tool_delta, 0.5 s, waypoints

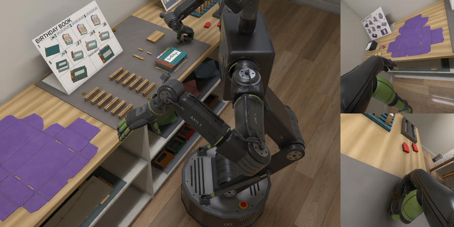R 60 1188 1681, 0 100 1, 77 -1 64, 9, tips 17 25 106, 19 55 107, 6 44 74, -10 40 66, -21 39 59. L -114 891 757, 0 100 1, 100 0 -1, 96, tips 15 12 123, 21 -106 124, 4 -106 125, -13 -107 122, -28 -104 102. Base. Camera 1990, -1 73 69, 100 2 0

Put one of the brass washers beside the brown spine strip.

R500499501500500500491t500504499i500498499m500500497r500500496l501500497 L500499500500500500500 B500500500
